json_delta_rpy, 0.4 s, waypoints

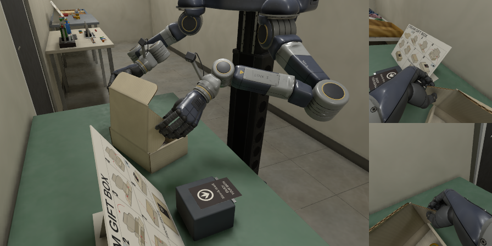R 525 -141 968, 66 44 -61, 56 -83 0, 0, tips 15 45 121, 20 57 125, 4 58 125, -12 61 121, -28 55 109. L 550 155 966, 54 -57 -62, -73 -69 0, 15, tips 15 -32 124, 21 -62 125, 4 -61 125, -13 -62 122, -28 -64 109. Base. Camera 946 689 1328, -59 -65 -48, -73 68 -2

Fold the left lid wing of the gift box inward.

{"right": {"position": {"x": 0.1, "y": 0.3, "z": -1.0}, "rotation": {"roll": 0.2, "pitch": 0.2, "yaw": 0.0}, "thumb": {"thumb_x": 5.0, "thumb_y": 27.0, "thumb_z": -16.0}, "index": {"index_x": -0.1, "index_y": -16.8, "index_z": -7.0}, "middle": {"middle_x": 1.0, "middle_y": -14.0, "middle_z": -7.0}, "ring": {"ring_x": 0.3, "ring_y": -2.5, "ring_z": -1.1}, "little": {"little_x": 0.1, "little_y": -0.1, "little_z": 0.0}}, "left": {"position": {"x": 0.1, "y": -0.8, "z": -0.4}, "rotation": {"roll": -0.1, "pitch": 0.0, "yaw": -0.5}, "grip": 0.03, "thumb": {"thumb_x": 0.0, "thumb_y": -5.7, "thumb_z": 0.0}, "index": {"index_x": 0.0, "index_y": 8.0, "index_z": 0.1}, "middle": {"middle_x": 0.0, "middle_y": 6.4, "middle_z": 0.1}, "ring": {"ring_x": 0.1, "ring_y": -1.2, "ring_z": -1.1}, "little": {"little_x": -0.2, "little_y": 8.3, "little_z": 0.0}}, "base": {"forward": 0.0, "left": -0.2, "turn_left": 0.0}}
